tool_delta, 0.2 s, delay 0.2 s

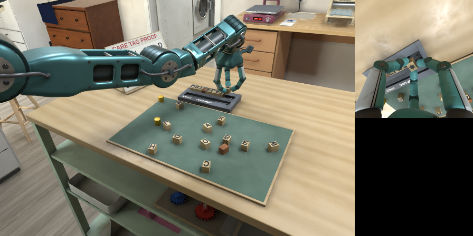R 162 429 836, 5 100 4, -4 4 -100, 23, tips 0 -22 152, 14 8 150, -18 10 152. Base. Camera 494, -3 55 83, 100 6 0

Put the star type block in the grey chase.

R500500506500500500485t500503498i500500500m502495498
